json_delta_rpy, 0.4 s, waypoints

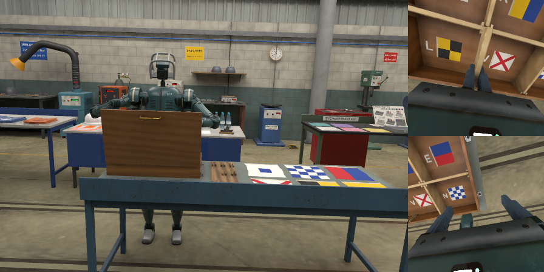R 367 -289 230, -1 -1 -100, 0 -100 1, 110. L 348 125 121, 1 -1 -100, -1 -100 1, 8. Base. Camera 2500 333 663, -98 0 -20, 0 100 3

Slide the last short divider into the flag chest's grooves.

{"right": {"rotation": {"roll": 0.1, "pitch": 0.0, "yaw": 0.0}}, "left": {"position": {"x": -3.4, "y": -4.5, "z": -3.0}, "rotation": {"roll": -0.1, "pitch": 0.0, "yaw": 0.0}, "grip": 0.00}}
